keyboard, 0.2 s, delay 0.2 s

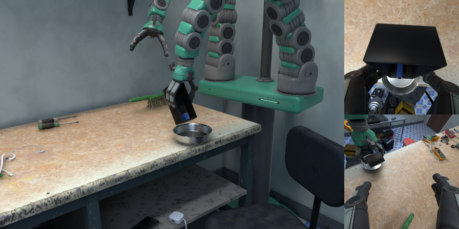R -103 175 1434, -16 69 -71, -97 -24 -1, 126, tips 0 -75 146, 12 74 147, -12 74 147. L 26 350 1234, -12 98 14, 80 1 61, 69, tips 0 45 145, 12 -41 147, -12 -41 147. Camera 491, -1 31 95, 100 3 0

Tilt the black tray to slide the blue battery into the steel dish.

L> d2 r1 s4 i2 j1 x15
